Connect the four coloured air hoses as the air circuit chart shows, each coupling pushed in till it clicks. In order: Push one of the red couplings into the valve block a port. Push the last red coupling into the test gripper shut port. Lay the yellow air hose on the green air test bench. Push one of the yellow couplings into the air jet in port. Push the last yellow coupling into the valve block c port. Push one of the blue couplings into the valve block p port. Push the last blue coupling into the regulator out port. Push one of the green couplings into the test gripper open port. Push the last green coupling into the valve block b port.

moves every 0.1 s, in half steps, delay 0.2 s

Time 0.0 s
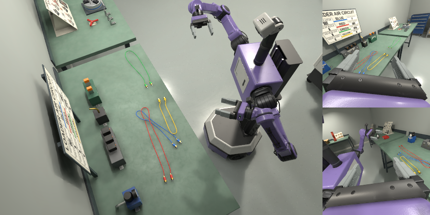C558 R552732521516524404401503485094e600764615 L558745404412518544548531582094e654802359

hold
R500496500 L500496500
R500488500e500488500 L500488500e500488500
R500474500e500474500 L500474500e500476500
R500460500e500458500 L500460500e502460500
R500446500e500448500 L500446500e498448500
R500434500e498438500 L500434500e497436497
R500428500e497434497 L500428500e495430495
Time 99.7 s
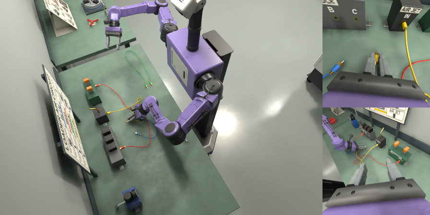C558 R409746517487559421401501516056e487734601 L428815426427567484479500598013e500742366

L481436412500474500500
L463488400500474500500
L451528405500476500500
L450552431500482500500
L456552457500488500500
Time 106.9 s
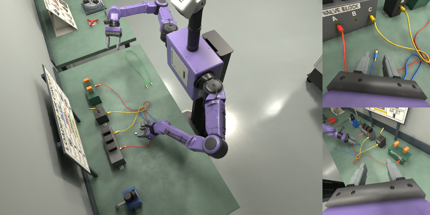C558 R409746517487559421401501517056e487734601 L446813402430568520527500596039e542735345

L496516499500500500496
L500508500
hold
L500502500
L500500500500500500462
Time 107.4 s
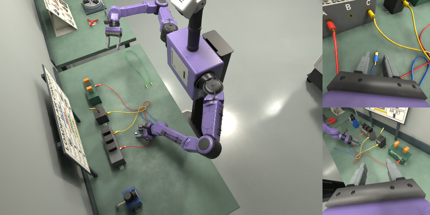C558 R410746517487559421401501517056e487734601 L443818403430568520528500596038e538738346

hold
L500500500
hold
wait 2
L500476500
L500452498500494500500
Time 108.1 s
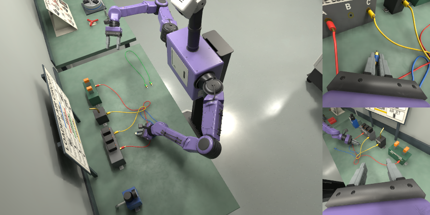C558 R410746517487559421401501516056e487734601 L443819403430568520528500596012e538739346

L498424489500482500500
L501410478500468500500
L500410455500458500500
L499422432500452500500
L498446407498450500500
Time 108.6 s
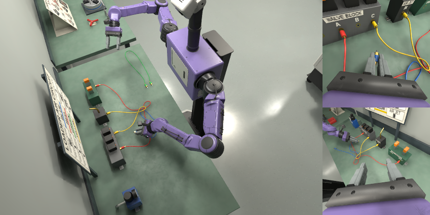C558 R409746517487559421401501516056e487734601 L443808401428568514518500598012e540734345

L497472393498450500500
L495496384500450500500
L489514385500450500500
L476532396500450500500
L467546411498452500500e454524506
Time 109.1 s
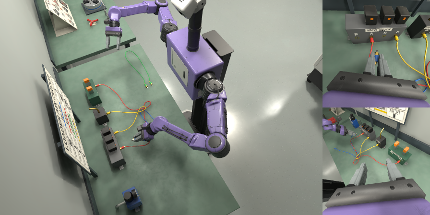C558 R410746517487559421401501516056e487734601 L442800383428568490486500599012e546731344

L461552436498462500500e443526508
L464548459498474500500e447524509
L476532480500486502500
L488518491
hold
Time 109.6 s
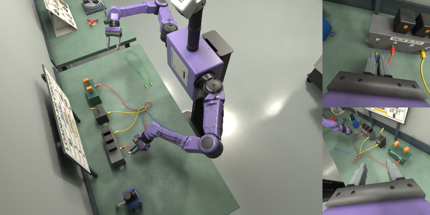C558 R409746517487559421401501517056e487734601 L436808368433568471460500592012e539734345

L500502500500500500500
hold
hold
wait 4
L489500495
L479498491500498500500
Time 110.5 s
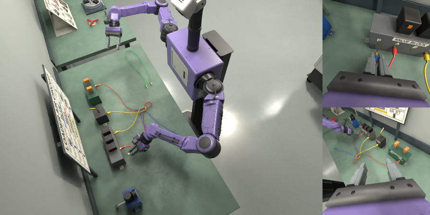C558 R410746517487559421401501516056e487735601 L435809368433568470459500591012e537735346

L474498488
L476500489
L480500489
L481500492
L481500492
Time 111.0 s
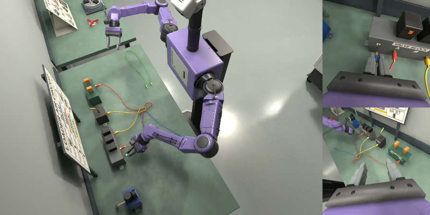C558 R409746517487559421401501516056e487735601 L432809366434568469458500591012e534735346

L481500492
L480500489
L476500489
L474500488
L472498488
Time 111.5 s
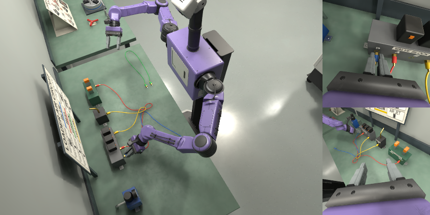C558 R410746517487559421401501516056e487735601 L429809365434569469458500591012e532735347

L476498489
L480498489
L487500493
L498502498
L504502501
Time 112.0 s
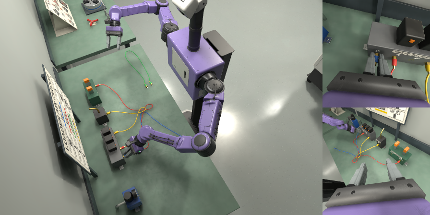C558 R410746517487559421401500516056e487735601 L428809364435569469458500591013e531735347

L507502504
L509502504
hold
hold
hold
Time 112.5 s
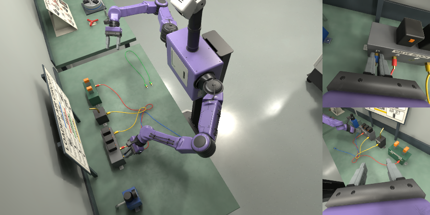C558 R409746517487559421401501517056e487735601 L428809364433567469458500591012e532735347

L502500502
L498502500501500496514
L496500499
hold
L496500499
L498498500
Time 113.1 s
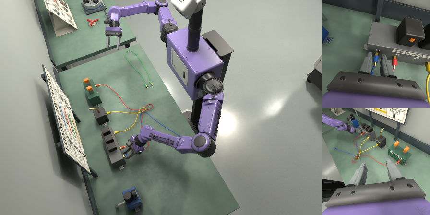C558 R410746517487559421401501516056e487735601 L428809364434568469458500591026e531735347

L507482504
L517462508
L532444513
L541434519502498500505
L549440521502484500500
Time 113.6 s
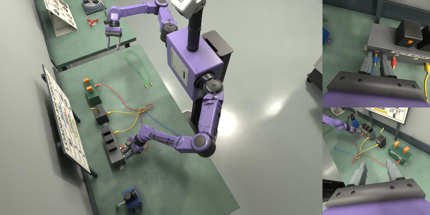C558 R409746517487559421401501516056e487735601 L428807365434568469458501591026e532734347

L553450520502470500500
L557466521500456500500
L559476521500450500500
L561484522500448500500
L565488523500448500500
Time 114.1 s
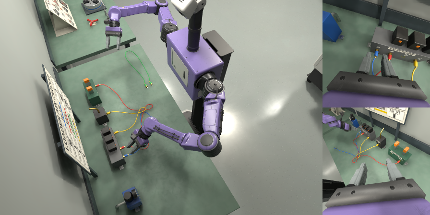C558 R410746517487559421401501516056e487735601 L437797368438569462448499585031e537730345

L567494523500448500505
L568498525500446498504
L566502527500446498500
L566502527500446498500
L568504527500448498500
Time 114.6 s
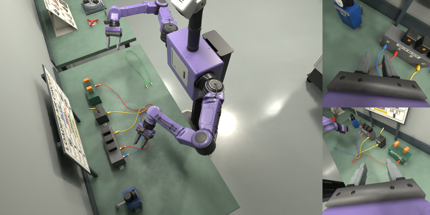C558 R410746517487559421401501516056e487735601 L449794373454569444422499563035e530727347

L570504528500448500503
L570506528500448500500
L570504528500446500500
L567504529500446498500
L569504530500446498503
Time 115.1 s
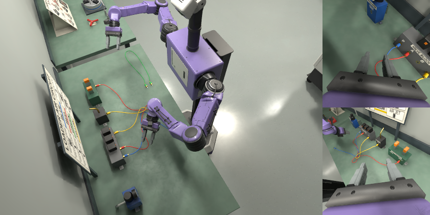C558 R410746517487559421401501516056e487735601 L462795378475569432406499533038e520724351

L569504532500446498500
L569506532500448498500
L568506534500448498500
L571506532500448498504e479506514
L568506534500448500500e481504512
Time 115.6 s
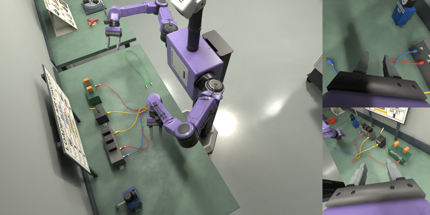C558 R409746517487559421401501516056e487735601 L475795384500570428400499498041e512724355

L569506532500446500500e489502506
L568508534500446500500e493512503
L569512532502448498503e500518500
L567516531502448498500e508526493
L566520527502448498500e515532489
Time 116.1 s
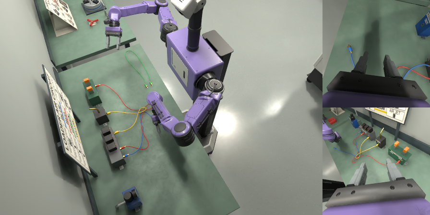C558 R409746517487559421401501516056e487734601 L489797390525570433407499464045e509726357

L562530524500448498500e522544484
L557536519500448500503
L547544510500450500500
L536546504502456500500
L521536498502470500500
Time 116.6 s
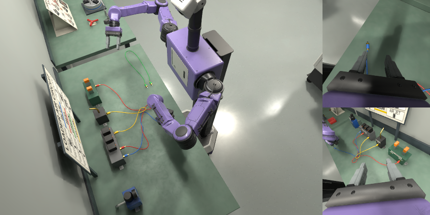C558 R409746517487559421401501516056e487734601 L501801395547570446424500434051e512732355

hold
L504508499500494500500
hold
hold
hold
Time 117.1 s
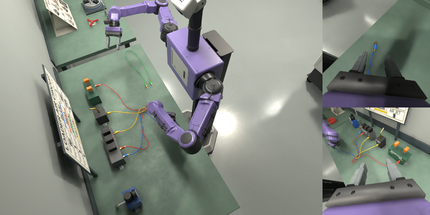C558 R410746517487559421401501516056e488734601 L506807396556571457439500421051e517740353

L512504492500500500496
L526508483500500500487
L545518471
L559528464
L557540464
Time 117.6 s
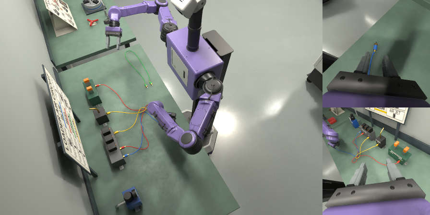C558 R409746517487559421401501516056e488734601 L507808395556570457439500420038e518740352

L548548470
L531546480
L517538489
L507526495
L503516497
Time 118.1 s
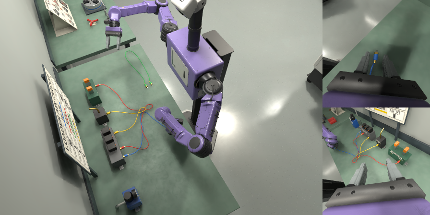C558 R410746517487559421401501516056e488734601 L517815389557570457439500420038e528743349

hold
L500504498
L500502500
L500500500502500500462
hold
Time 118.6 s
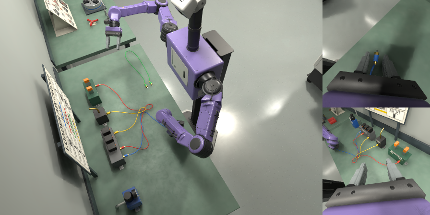C558 R410746517487559421401501516056e488734601 L518819388557570457439500420038e529744349

hold
hold
hold
hold
L500476500500502500500
L500452500500508500500
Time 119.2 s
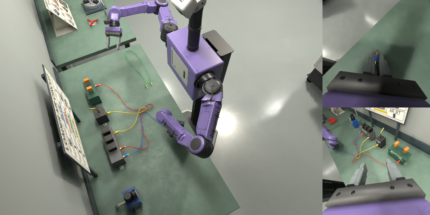C558 R410746517487559421401501516056e488734601 L518819388556571458439501421012e530744349

L495430493500520500500
L491420486498534500500
L480422471498546500500
L471428457498550500500
L462444442498552500500
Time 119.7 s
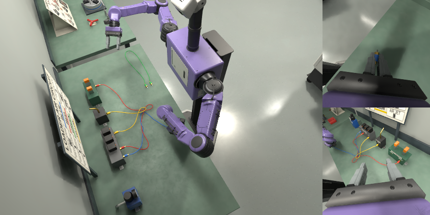C558 R410746517487559421401501516056e488734601 L517809387551571452431500428012e530738348

L456458431498552500500
L451474426498554500500
L448484421498554500500
L448492421498554500500
L446498420500554500500
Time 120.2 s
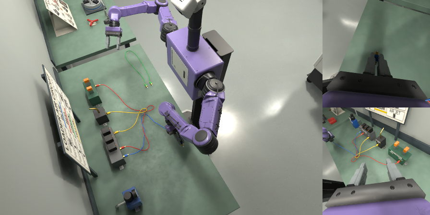C558 R410746517487559421401501516056e488734601 L509799375531571437410500456012e532724347

L446500422500554500500
L446500422500554502500
L446500422500552502500
L446500422498552502500
L445502424498552502500
